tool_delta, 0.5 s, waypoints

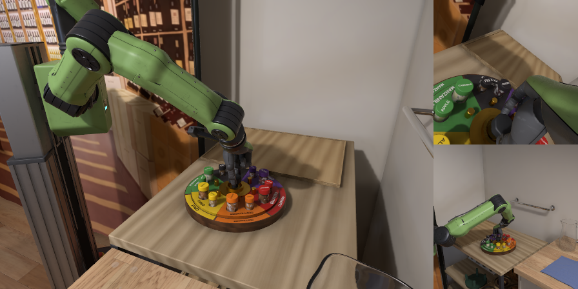R 43 371 659, 0 100 0, 39 0 92, 16, tips 10 25 124, 20 68 126, 6 45 70, -10 42 62. Base. Camera 444, -1 38 92, 100 2 0

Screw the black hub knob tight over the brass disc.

R500500500500500500508t507494500i494505500m500500499r500500500 B500500500
